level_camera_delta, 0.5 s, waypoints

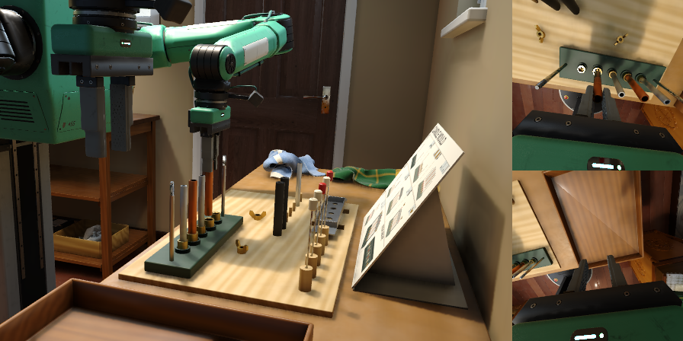R -158 93 510, 0 100 0, -33 0 -94, 34. L -87 212 957, 0 100 0, -27 0 -96, 16. Base. Camera 387, 1 22 97, 100 -4 0

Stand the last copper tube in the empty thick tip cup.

R500500500 L501507501500500500484 B500500500
